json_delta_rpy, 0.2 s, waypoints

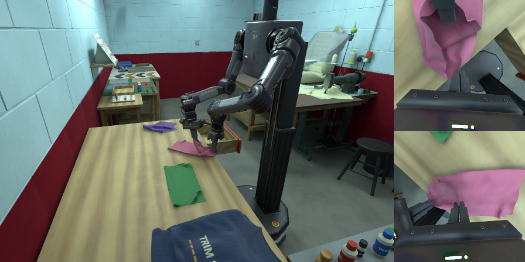R 435 -8 871, -15 15 -98, 76 -62 -21, 2. L 337 54 834, 7 -7 -99, -71 -70 0, 3. Base. Camera 689 1115 1463, -21 -88 -42, -97 23 0

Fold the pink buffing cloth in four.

{"right": {"position": {"x": -0.2, "y": 0.1, "z": 0.1}, "rotation": {"roll": 0.0, "pitch": 0.0, "yaw": 0.1}, "grip": 0.00}, "left": {"position": {"x": -0.4, "y": 0.3, "z": -0.3}, "grip": 0.32}, "base": {"forward": 0.1, "left": -0.1, "turn_left": 0.0}}
